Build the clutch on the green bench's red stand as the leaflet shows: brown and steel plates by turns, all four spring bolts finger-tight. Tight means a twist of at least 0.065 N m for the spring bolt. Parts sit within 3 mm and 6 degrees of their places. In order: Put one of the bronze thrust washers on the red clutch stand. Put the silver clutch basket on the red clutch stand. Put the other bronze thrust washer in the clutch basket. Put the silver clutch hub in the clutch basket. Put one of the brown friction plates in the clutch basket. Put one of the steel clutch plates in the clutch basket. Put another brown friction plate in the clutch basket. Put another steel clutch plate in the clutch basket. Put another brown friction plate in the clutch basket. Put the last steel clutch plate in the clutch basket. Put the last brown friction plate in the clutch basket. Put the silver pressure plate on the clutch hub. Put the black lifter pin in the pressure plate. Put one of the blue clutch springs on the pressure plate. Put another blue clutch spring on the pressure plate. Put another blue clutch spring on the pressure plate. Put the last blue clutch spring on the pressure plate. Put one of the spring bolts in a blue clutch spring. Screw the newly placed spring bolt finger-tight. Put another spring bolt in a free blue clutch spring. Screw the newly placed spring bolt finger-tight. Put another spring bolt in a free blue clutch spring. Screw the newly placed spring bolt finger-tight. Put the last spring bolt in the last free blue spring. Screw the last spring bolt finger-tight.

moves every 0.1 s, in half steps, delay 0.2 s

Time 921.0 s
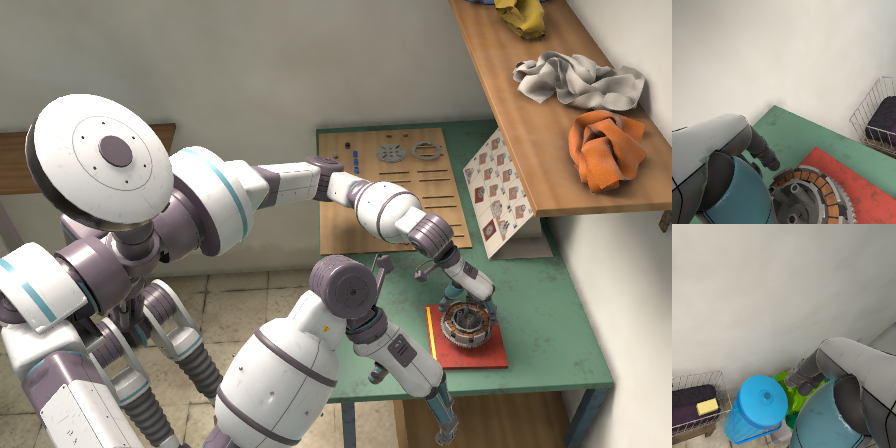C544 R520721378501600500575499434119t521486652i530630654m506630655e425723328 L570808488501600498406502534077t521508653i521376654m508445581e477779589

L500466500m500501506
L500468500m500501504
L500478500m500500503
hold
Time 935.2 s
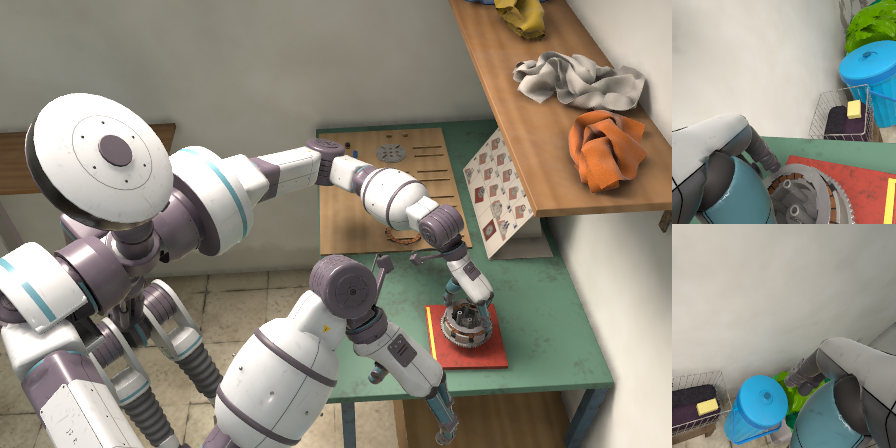C544 R520721378501600500575499434119t521486652i530630654m506630655e425723328 L569809488502600499427502569069t521502654i521381656m508444578e478769595

hold
L500502500t500496501i500504501
Lt499500500i500501500
L500502500t500501500i500499500
L500502500
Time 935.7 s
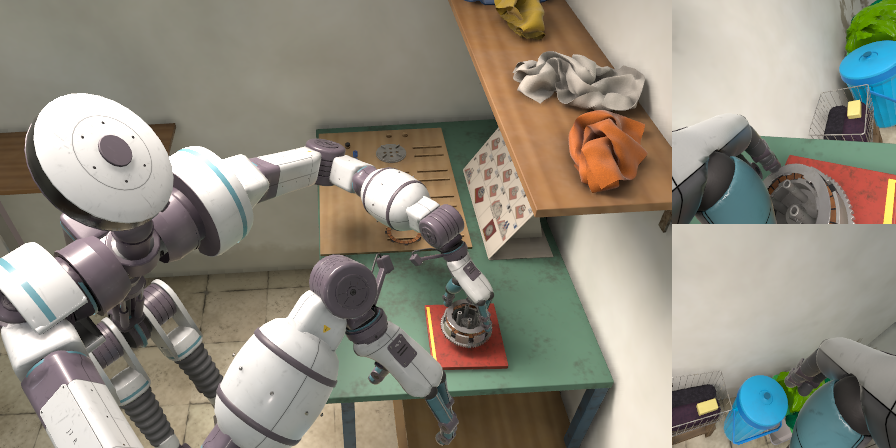C544 R520721378501600500575499434119t521486652i530630654m506630655e425723328 L569810488502600499427502569069t521502654i521381656m508444578e478769594

L500500500t501505500i500493498m500501504
L500498500t500508499i500490497m500501507
L500490500t500507499m500500507
L500482500t500504499m500500508
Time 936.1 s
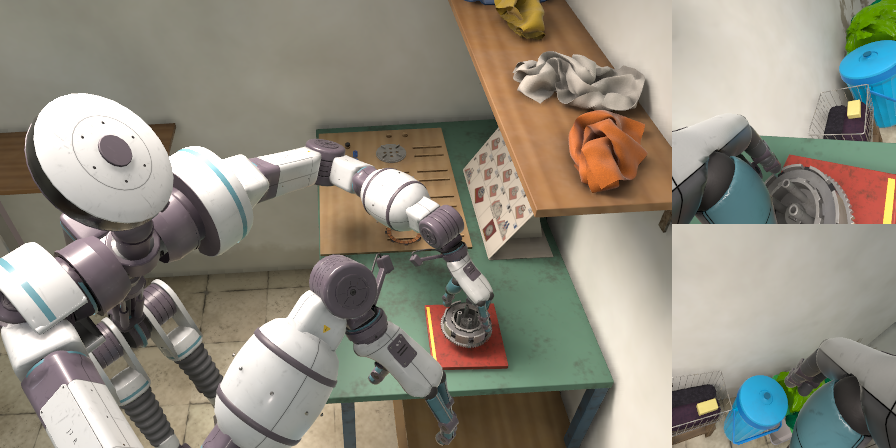C544 R520721378501600500575499434119t521486652i530630654m506630655e425723328 L569810488502600499427502569074t521507653i521380656m508445582e478769594

L500470500m500500507
L500464500m500501506
L500462500
L500466500
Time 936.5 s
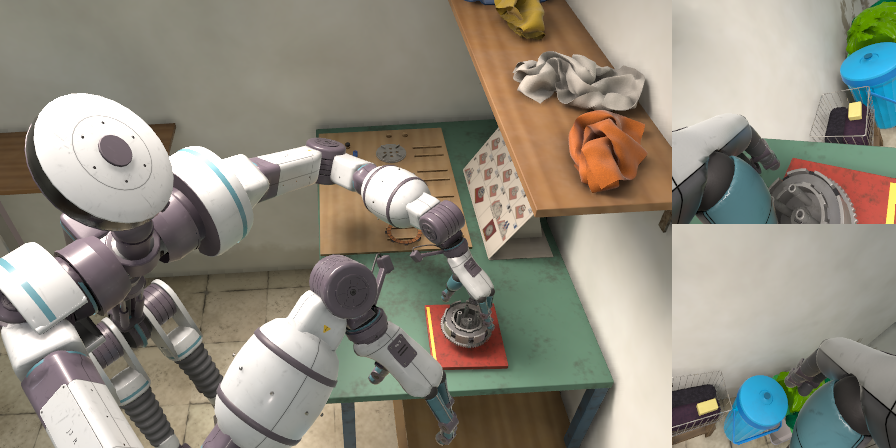C544 R520721378501600500575499434119t521486652i530630654m506630655e425723328 L569805488502600499427502568080t521511652i521377655m508445590e478768595

L500480500m500500501
hold
hold
hold
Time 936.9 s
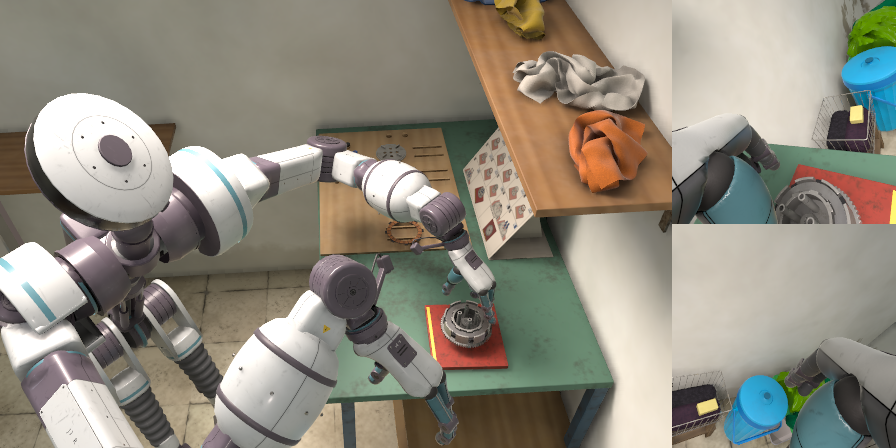C544 R520721378501600500575499434119t521486652i530630654m506630655e425723328 L569800488502600499427502569080t521511652i521377655m508446593e480766595

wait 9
L497500510
L491500525500498500500
L486502544500490500500
L482504560500478500500
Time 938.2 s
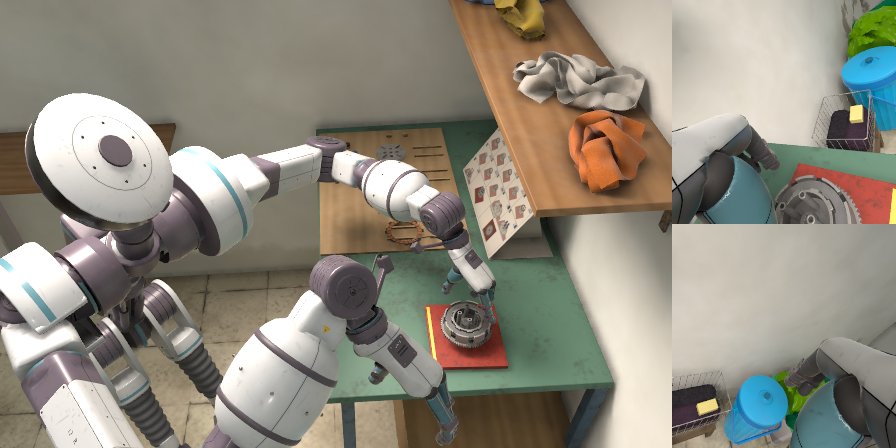C544 R520721378501600500575499434119t521486652i530630654m506630655e425723328 L569800489502600499427502569080t521511652i521377655m508446593e479766595

L477504569500468500500
L476504571500464500500
L478504568502462501500
L480506564502460501500
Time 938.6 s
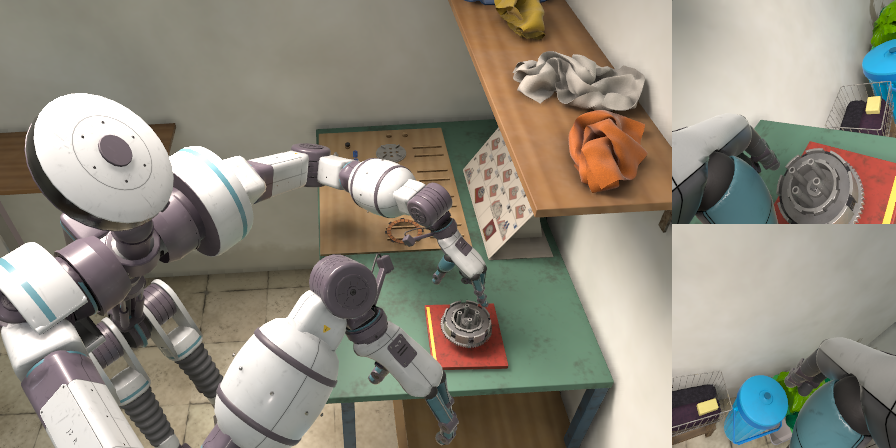C544 R520721378501600500575499434119t521486652i530630654m506630655e425723328 L565800501502600499417502556080t521511652i521377655m508446593e468773597

L480508560502460501500
L481510558502460501500
L482510556502460501500
L483512554502460501500e462518500
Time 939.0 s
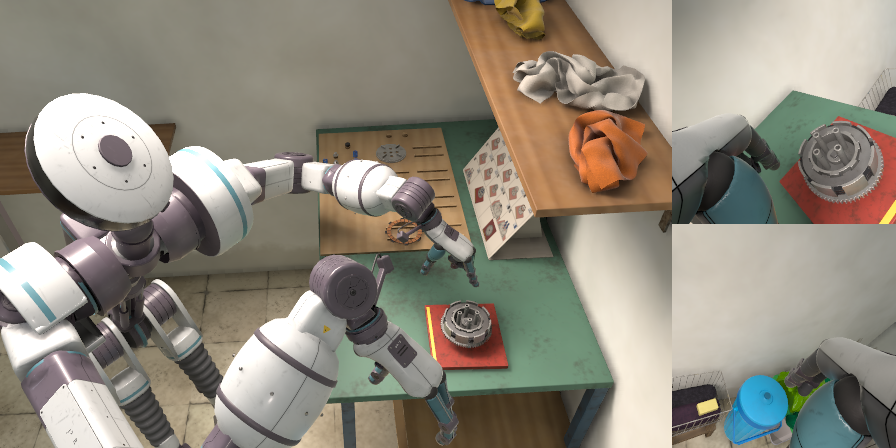C544 R520721378501600500575499434119t521486652i530630654m506630655e425723328 L561802514501600499405502531080t521511652i521377655m508446593e455780598

L482512552502462501500
L483514550503462499500
L484514548503460499500
L486514549502460501500
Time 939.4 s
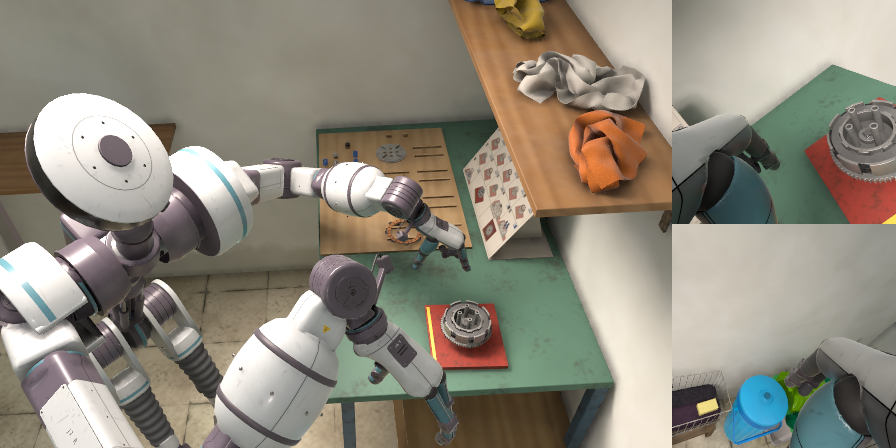C544 R520721378501600500575499434119t521486652i530630654m506630655e425723328 L557804525501600499400501504080t521511652i521377655m508446593e447785598

L486514549502460501500
L486516549502462501500
L484516548502462501500
L484514548502460501500
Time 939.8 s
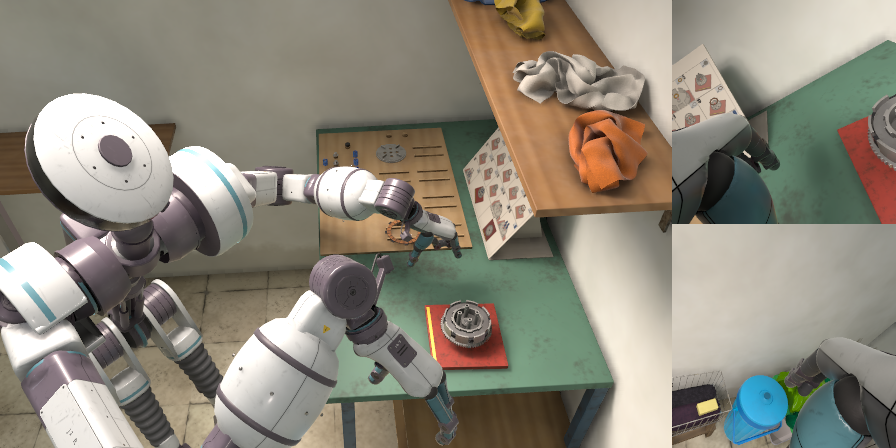C544 R520721378501600500575499434119t521486652i530630654m506630655e425723328 L554807536501600499403501476080t521511652i521377655m508446593e440790596

L484514548502460501500e484514492
L484516548502462501500
L483516550502462501500
L484516552502460501500
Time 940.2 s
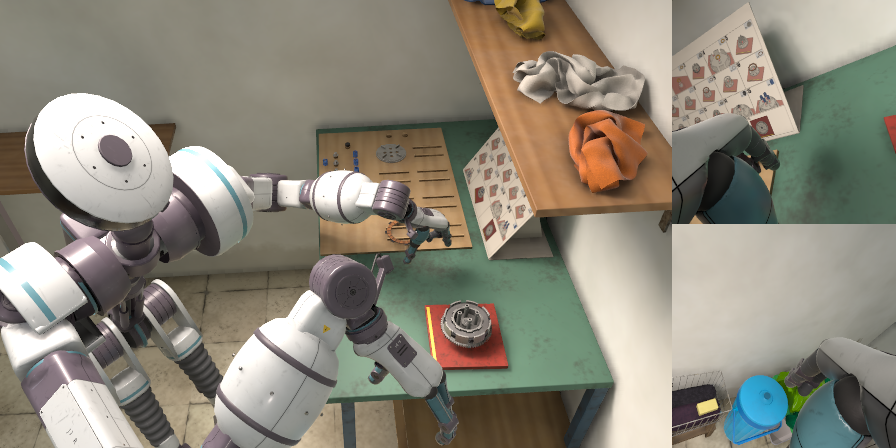C544 R520721378501600500575499434119t521486652i530630654m506630655e425723328 L551810546501600499413500451080t521511652i521377655m508446593e436794593

L483516554502460501500
L485518555502460501500
L484518557502462501500e489512490
L482518560502462501500e489510492
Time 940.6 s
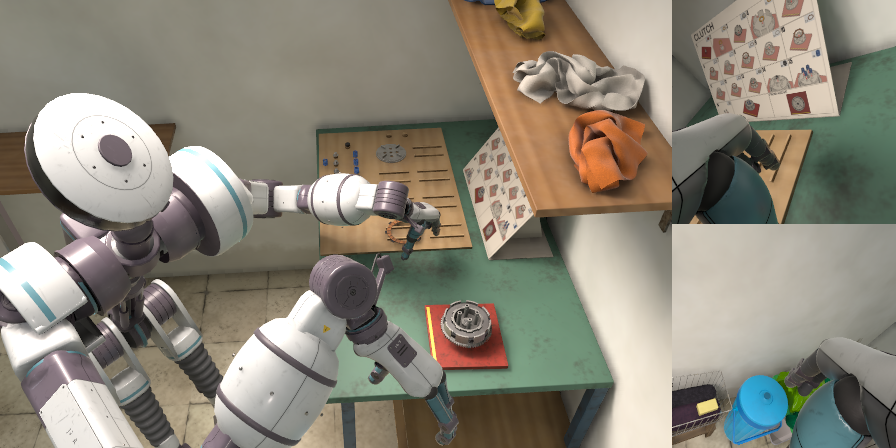C544 R520721378501600500575499434119t521486652i530630654m506630655e425723328 L547813557501600499430500429080t521511652i521377655m508446593e432798590

L479520566502462501500e485512490
L478522568502462501500e483514489
L479520566502468501500
L482518560502476501500
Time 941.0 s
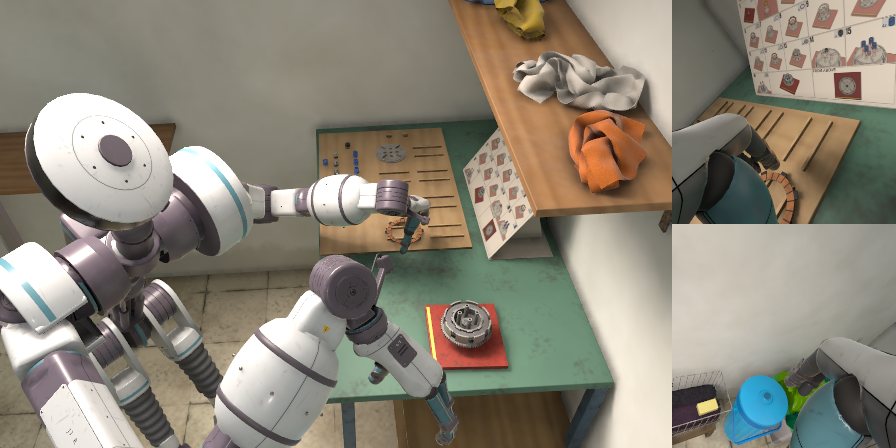C544 R520721378501600500575499434119t521486652i530630654m506630655e425723328 L543817570501600499451499413080t521511652i521377655m508446593e429801588

L484516552502486501500
L487512543
L491508529
L495506518
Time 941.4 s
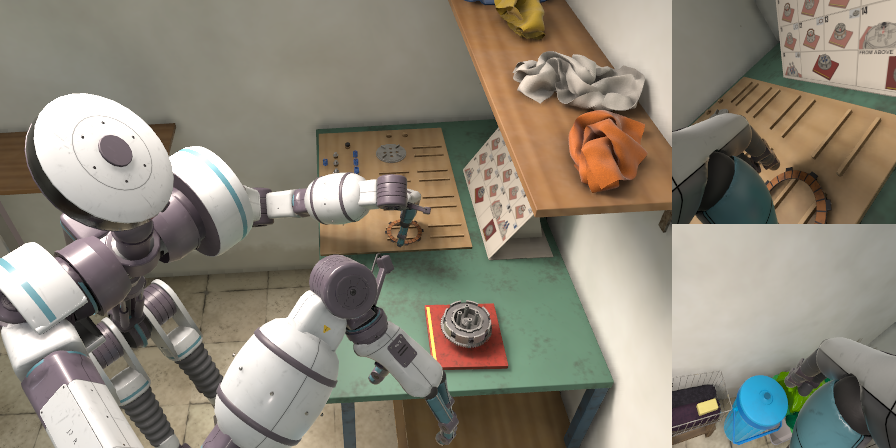C544 R520721378501600500575499434119t521486652i530630654m506630655e425723328 L540821581500600499465499406080t521511652i521377655m508446593e425803586

L496504507
L498502504
L500500500
hold
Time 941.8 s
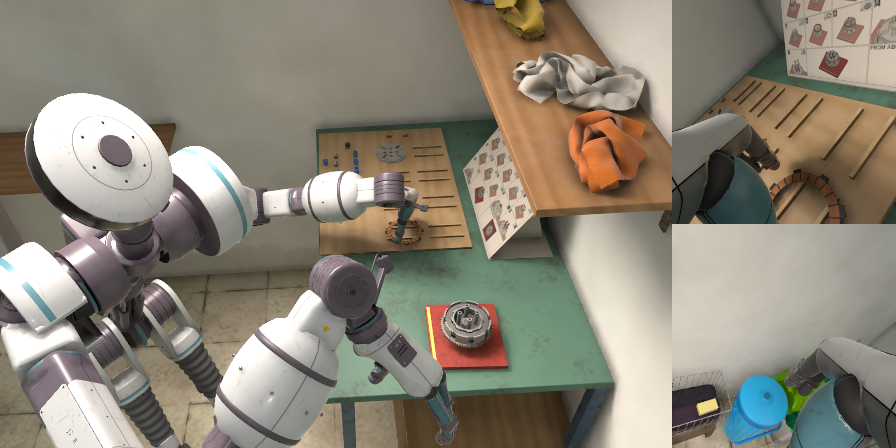C544 R520721378501600500575499434119t521486652i530630654m506630655e425723328 L539822585500600500465500406080t521511652i521377655m508446593e422803586

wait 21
L500508500501500498500
L498518499e489500499
L497526501499500497500e486502497
L499528502
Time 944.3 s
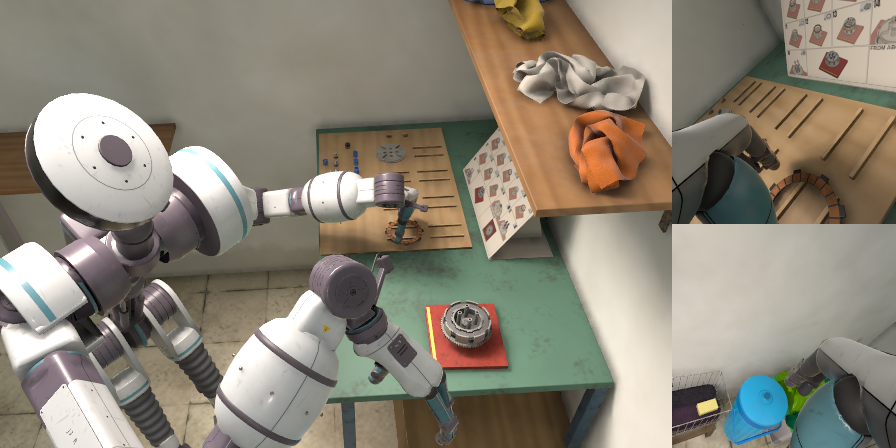C544 R520721378501600500575499434119t521486652i530630654m506630655e425723328 L539822585501600500465500406080t521511652i521377655m508446593e421803586

L500524500
L501518498
L500512500
L500508500
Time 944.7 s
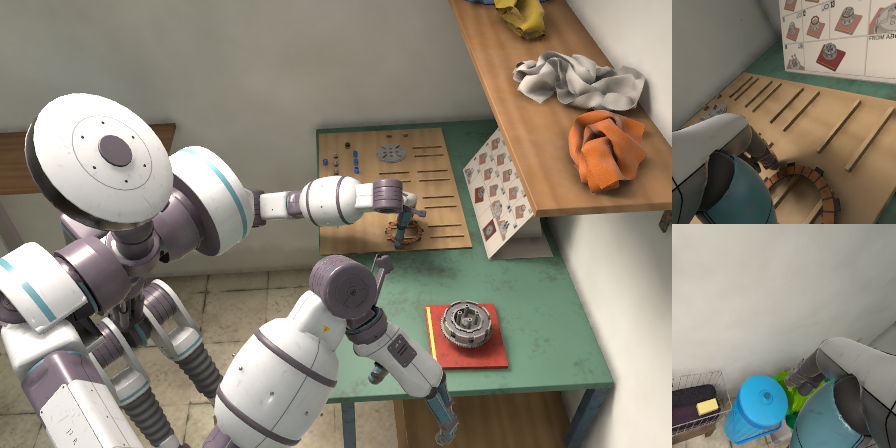C544 R520721378501600500575499434119t521486652i530630654m506630655e425723328 L539828585502600500465500406080t521511652i521377655m508446593e419804586

hold
Lt501495501i500501500
Lt501492501i500504500
Lt500489501i500508500
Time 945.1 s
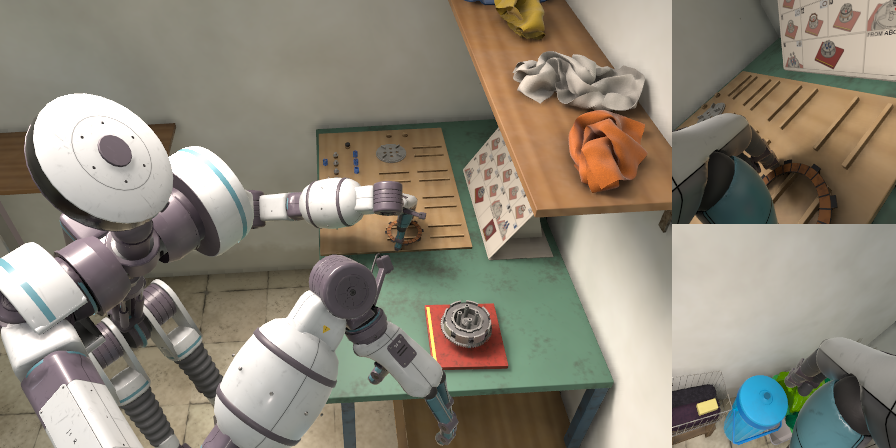C544 R520721378501600500575499434119t521486652i530630654m506630655e425723328 L539829585502600500465500406080t521511652i521377655m508446593e418804585

Lt500493501i500505500
Lt500496501i501500500m500500499
Lt500494502i500503502m500501496
Lt500493502i500505502
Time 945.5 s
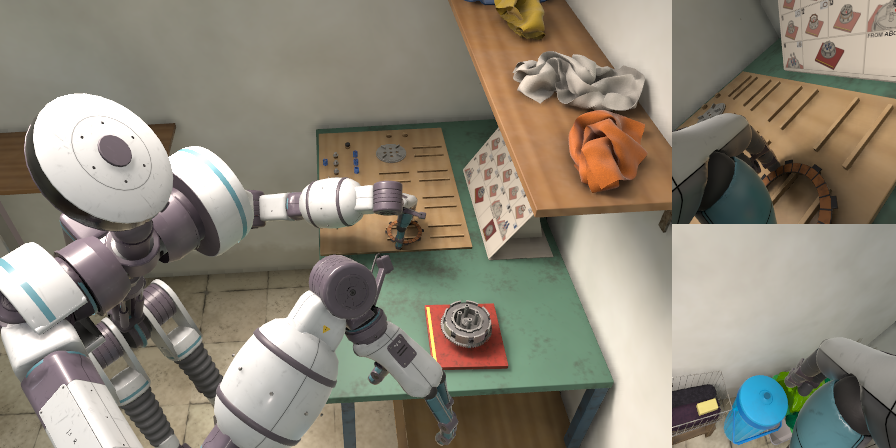C544 R520721378501600500575499434119t521486652i530630654m506630655e425723328 L539829585502600500465500406071t521505653i521381655m508446593e418804585

Lt500493501i500507501m500500496
Lm500500496
L499504502m500500496
L499500502m500500496
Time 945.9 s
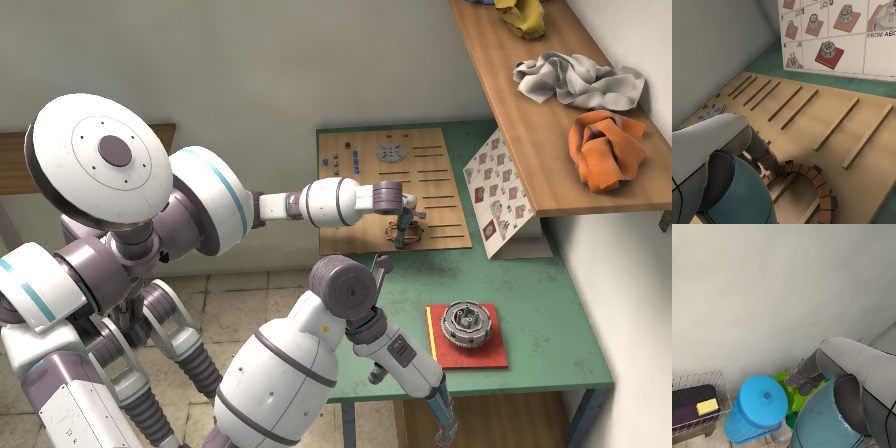C544 R520721378501600500575499434119t521486652i530630654m506630655e425723328 L539829585502600499465500406070t521504654i521381656m508446588e419804585

L500498500m500500496
L500494500
L500484500i500506501m500500496
L500472500
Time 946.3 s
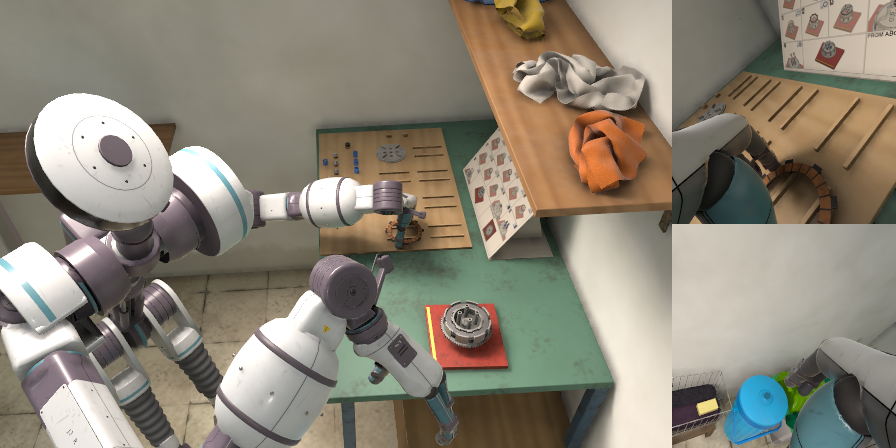C544 R520721378501600500575499434119t521486652i530630654m506630655e425723328 L539828585502600499465500406069t521503654i521382656m509446583e419804585

L500458500
L500450500m500498498e516486513
L500464500
hold
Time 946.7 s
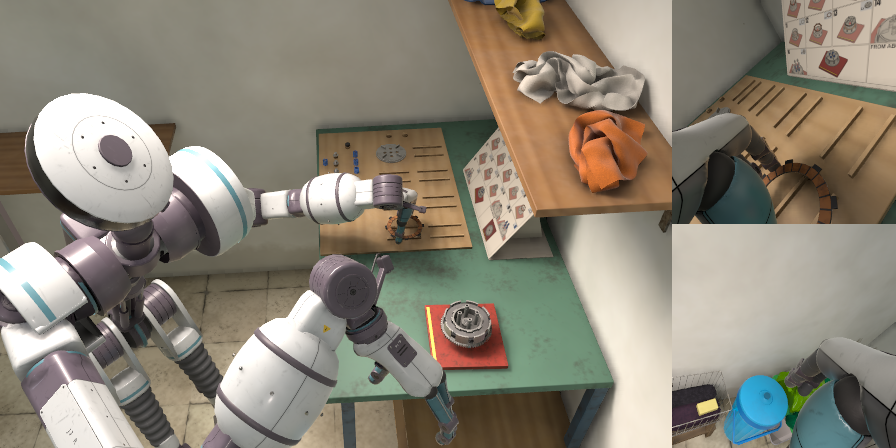C544 R520721378501600500575499434119t521486652i530630654m506630655e425723328 L539822585502600500465500406069t521503654i521382656m509446580e420803586

hold
hold
L504496488
L509492475
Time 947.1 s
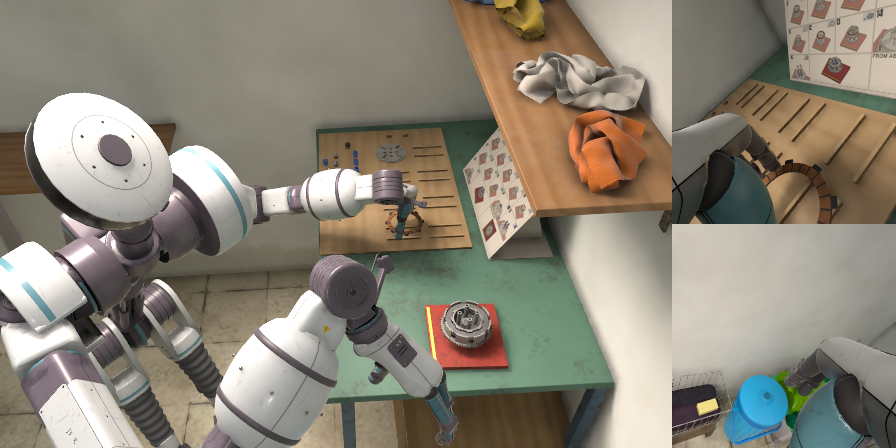C544 R520721378501600500575499434119t521486652i530630654m506630655e425723328 L539819585502600500465500406070t521503654i521382656m508444578e421802587

L515486454500508500500
L522484437500518500500
L528480422500530500500e531490510
L529478414500536500500e533484515
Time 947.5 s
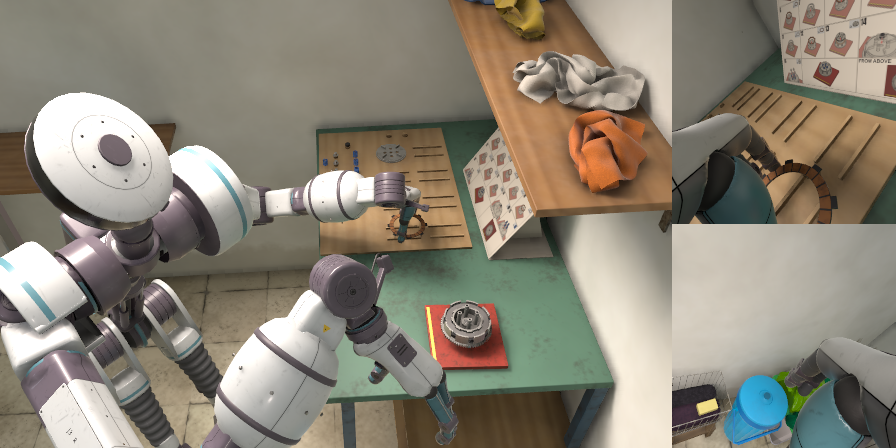C544 R520721378501600500575499434119t521486652i530630654m506630655e425723328 L541817578502600500461500408070t521503654i521382656m508444578e424802587

L528478413500540500500
L526478416500540500500
L525480423498540499500
L525480427498540499500
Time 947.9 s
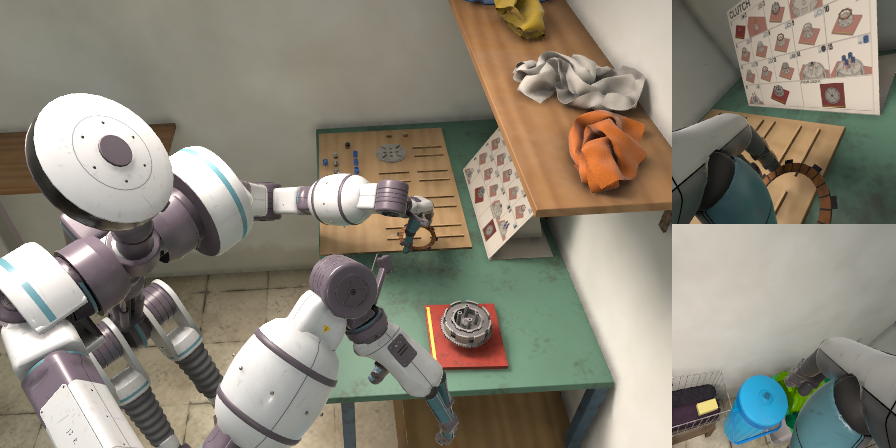C544 R520721378501600500575499434119t521486652i530630654m506630655e425723328 L546813561502600500439501420070t521503654i521382656m509444578e431800589

L525482427497542501500e529480513
L524482429497542501500e531478514
L523482431498540499500e530480511
L522482432498540499500
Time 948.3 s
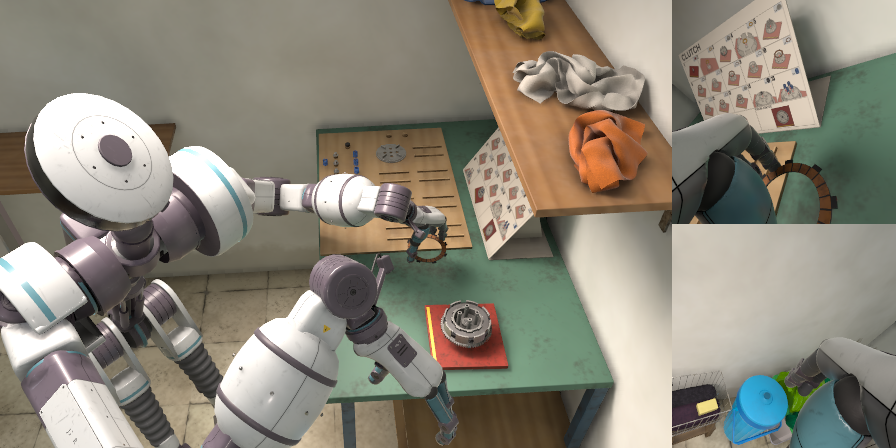C544 R520721378501600500575499434119t521486652i530630654m506630655e425723328 L551809546501600500419501441070t521503654i521382656m509444578e438796591

L524480433498540499500
L523482431497540501500
L523482431497540501500
L524482429498542499500
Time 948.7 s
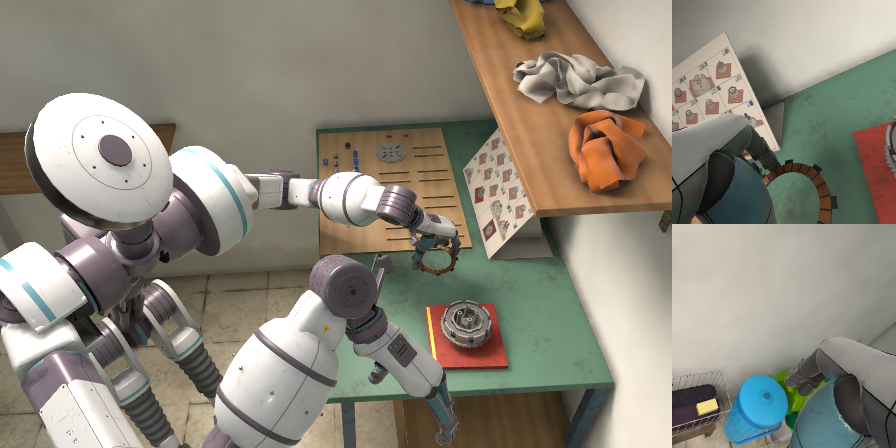C544 R520721378501600500575499434119t521486652i530630654m506630655e425723328 L556805532502600500406502466070t521503654i521382656m509444578e445792593

L525484427498542499500e546474506
L526484425498540499500e552470505
L528486422497540501500
L529490416497540501500
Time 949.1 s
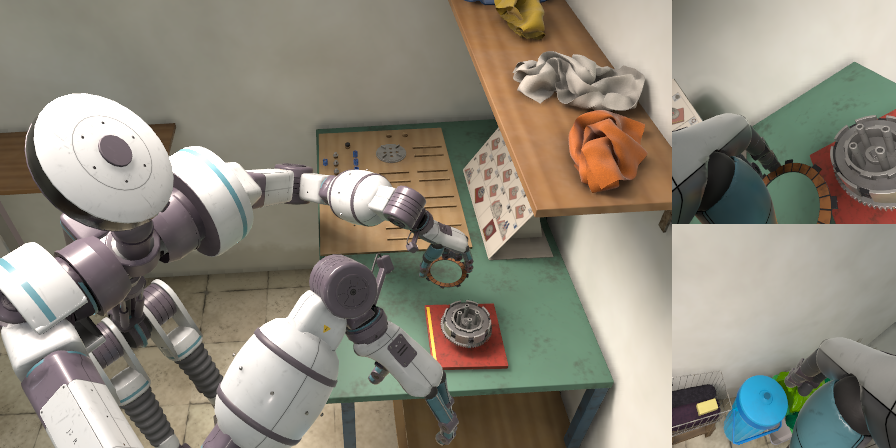C544 R520721378501600500575499434119t521486652i530630654m506630655e425723328 L560802517501600500400501494070t521503654i521382656m508444578e455787594

L530496412497540501500
L530500412498536499500
L528508422496528498500
L521518434496520498500
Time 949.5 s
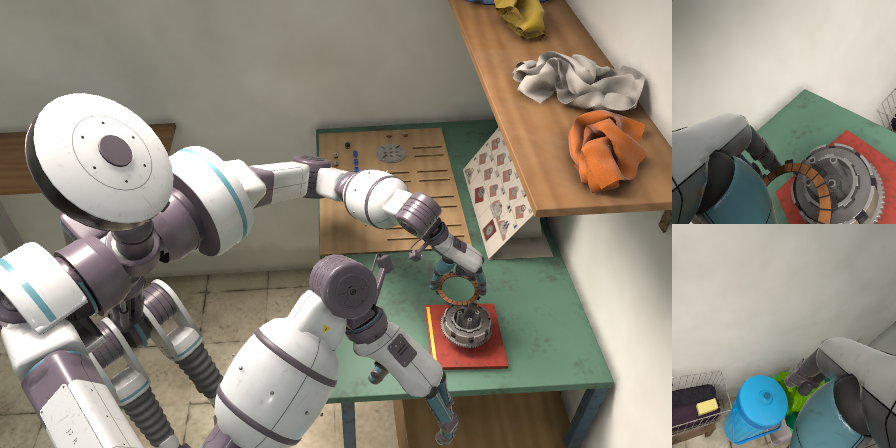C544 R520721378501600500575499434119t521486652i530630654m506630655e425723328 L566801500501600500402501521070t521503654i521382656m509444578e468780593

L514530456497512501500
L509534475
L503530490
L501522498
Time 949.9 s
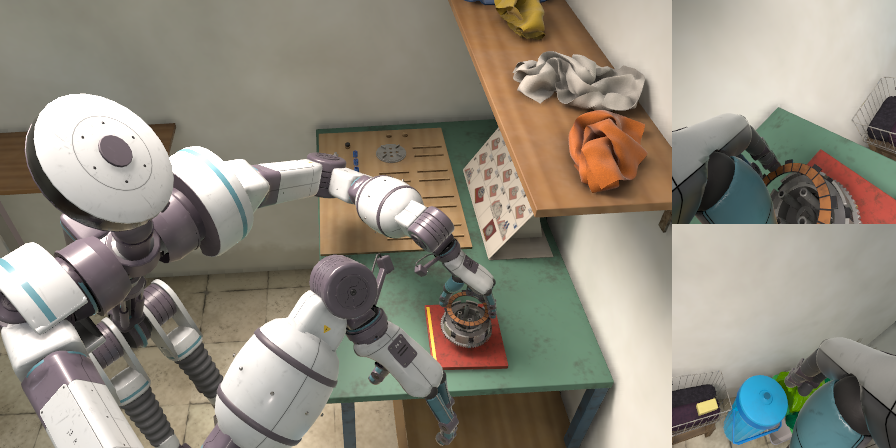C544 R520721378501600500575499434119t521486652i530630654m506630655e425723328 L570805488500600500406500533070t521503654i521382656m508444578e478776589

L500510500
L500504500499500497500
Le498496504
hold
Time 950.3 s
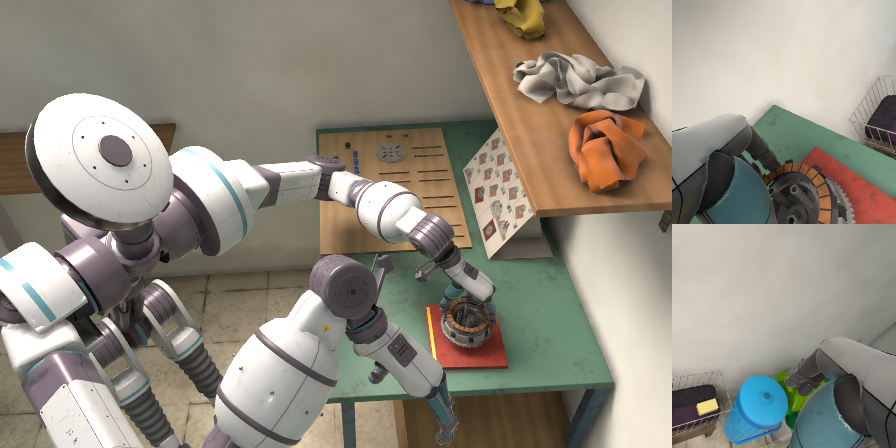C544 R520721378501600500575499434119t521486652i530630654m506630655e425723328 L570809488501600499406501533070t521503654i521382656m508444578e478778589

hold
hold
L499502502499498502500
hold
L499502502
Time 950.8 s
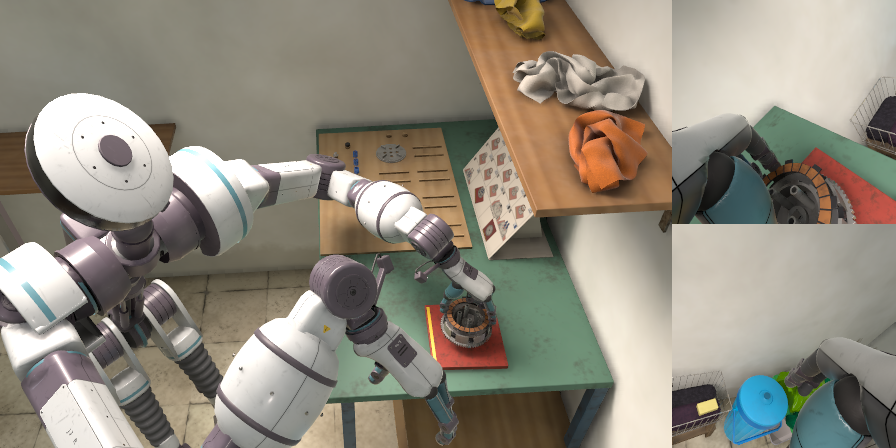C544 R520721378501600500575499434119t521486652i530630654m506630655e425723328 L570809488502600499406502533070t521503654i521382656m508444578e477778589

L499500502
hold
hold
hold
